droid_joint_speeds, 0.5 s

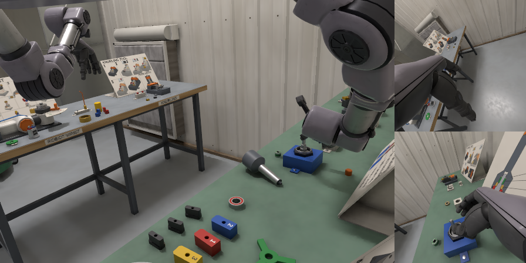R joints -37 44 77 -106 -18 -134, 329 -512 108, 72 30 -62, 41 -91 3, 31, tips 15 24 124, 22 70 125, 5 70 126, -11 40 66, -27 38 59. L joints 22 -5 102 -5 -87 -1, 574 245 294, 0 0 -100, -100 0 0, 96, tips 15 12 123, 26 -105 124, 5 -106 125, -16 -106 122, -40 -102 103. Torso joints 645. Base. Camera -494 -285 455, 93 12 -36, 10 -99 -8

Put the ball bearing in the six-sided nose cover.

[-0.08, -0.12, 0.10, 0.35, 0.00, 0.12, 0.46, 0.000, -0.022, 0.000, 0.002, 0.021, 0.000, 0.000, 0.021, 0.000, 0.000, 0.000, 0.000, 0.000, 0.000, 0.000, 0.00, 0.00, 0.00, 0.00, 0.00, 0.00, 0.00, 0.000, 0.000, 0.000, 0.000, 0.000, 0.000, 0.000, 0.000, 0.000, 0.000, 0.000, 0.000, 0.000, 0.000, 0.000, 0.000, 0.000, 0.000, 0.000]
